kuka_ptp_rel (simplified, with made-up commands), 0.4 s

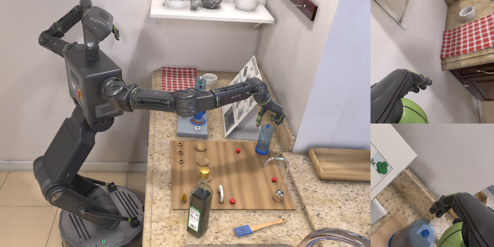R joints 114 60 -113 51 96 -60 7, 587 -574 171, 0 1 -100, 96 -29 -1, 77, tips 15 0 124, 23 92 125, 6 93 125, -10 40 66, -22 39 59. L joints 112 107 -61 131 103 -98 26, 259 403 251, 0 -1 -100, -100 0 0, 96, tips 15 12 123, 21 -106 124, 4 -106 125, -13 -107 122, -28 -104 102. Torso joints 420. Base. Camera -466 -1403 1022, 48 67 -57, 83 -55 7

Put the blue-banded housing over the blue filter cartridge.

R: PTP_REL {A1 -4.33, A2 1.18, A3 0.53, A4 1.74, A5 -0.39, A6 4.20, A7 0.92}
R: GRIP(60.2)
R: SET_thumb({thumb_x 0.1, thumb_y 5.5, thumb_z 0.0})
R: SET_index({index_x 0.0, index_y -7.4, index_z 0.0})
R: SET_middle({middle_x 0.0, middle_y -5.7, middle_z 0.0})
L: PTP_REL {A1 0.01, A2 0.05, A3 -0.01, A4 -0.01, A5 0.02, A6 0.01, A7 -0.05}
